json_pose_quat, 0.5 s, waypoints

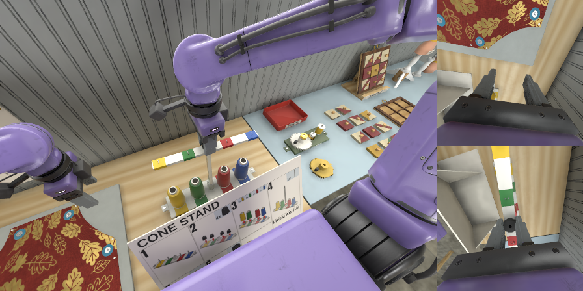R 369 -117 275, 0 0 -100, 100 0 0, 25. L 430 208 172, 0 0 -100, 100 0 0, 59. Base. Head -25 54. Camera 116 -31 636, 53 -25 -81, -42 -91 0
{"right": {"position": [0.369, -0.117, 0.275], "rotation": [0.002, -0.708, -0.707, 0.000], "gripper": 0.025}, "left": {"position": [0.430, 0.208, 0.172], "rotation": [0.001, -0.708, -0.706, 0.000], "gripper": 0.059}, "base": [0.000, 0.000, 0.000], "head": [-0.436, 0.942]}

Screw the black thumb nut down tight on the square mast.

{"right": {"rotation": [0.000, -0.643, -0.766, -0.001], "gripper": 0.040}, "left": {"position": [0.430, 0.208, 0.171]}}
